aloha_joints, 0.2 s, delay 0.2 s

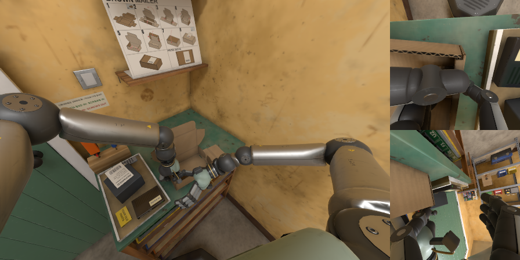R joints 64 61 -96 119 -19 23 -33, 386 -24 925, -8 93 -36, -99 -3 13, 97, tips 0 -57 145, 23 58 147, 0 58 147, -23 57 147. L joints 105 3 -123 98 -57 6 111, 487 -1 860, 7 2 -100, -30 95 0, 3, tips 0 11 143, 23 -10 144, 0 -10 145, -23 -10 144. Torso joints 732. Base. Head -16 41. Camera 132 -24 1467, 73 -21 -66, -28 -96 0
[1.828, 0.058, -2.155, 1.714, -0.999, 0.106, 1.932, 0.03, 0.000, 0.011, 0.143, 0.023, -0.010, 0.144, 0.000, -0.010, 0.145, -0.023, -0.010, 0.144, 1.109, 1.061, -1.681, 2.083, -0.329, 0.398, -0.582, 0.77, 0.000, -0.057, 0.145, 0.023, 0.058, 0.147, 0.000, 0.058, 0.147, -0.023, 0.057, 0.147, 0.732, 0.000, 0.000, 0.000, -0.279, 0.714]

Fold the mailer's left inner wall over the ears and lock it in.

[1.824, 0.052, -2.159, 1.708, -1.000, 0.108, 1.929, 0.00, 0.000, -0.013, 0.130, 0.023, 0.002, 0.140, 0.000, 0.004, 0.139, -0.023, 0.004, 0.138, 1.095, 1.041, -1.693, 2.041, -0.353, 0.415, -0.540, 0.83, 0.000, -0.064, 0.144, 0.023, 0.058, 0.147, 0.000, 0.057, 0.147, -0.023, 0.058, 0.147, 0.730, 0.000, 0.000, 0.000, -0.279, 0.715]
